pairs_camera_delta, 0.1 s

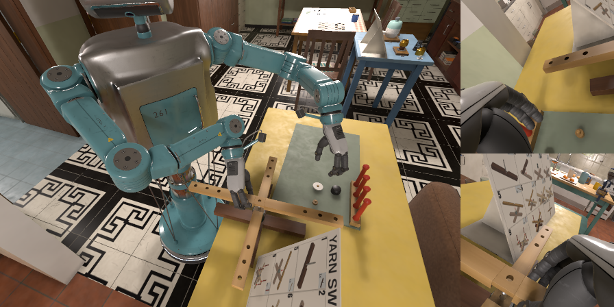R 55 137 666, 38 73 56, -29 67 -68, 24, tips 16 26 124, 22 65 125, 5 65 125. L 306 37 711, -5 73 68, -38 -64 66, 55, tips 15 -12 124, 21 -82 126, 4 -81 125. Base. Camera 678, -4 -72 -69

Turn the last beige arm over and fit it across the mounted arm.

R: position x=+0 y=-1 z=+0 rotation rx=-0.1 ry=+0.1 rz=-0.1 grip=-15 thumb thumb_x=+3 thumb_y=+29 thumb_z=-10 index index_x=-1 index_y=-20 index_z=-7 middle middle_x=-1 middle_y=-11 middle_z=-4 | L: position x=+8 y=+32 z=+43 rotation rx=+0.7 ry=+3.3 rz=-1.4 grip=+1 thumb thumb_x=+0 thumb_y=+0 thumb_z=+0 index index_x=+0 index_y=+0 index_z=+0 | base forward=+0 left=+0 turn_left=+0.0
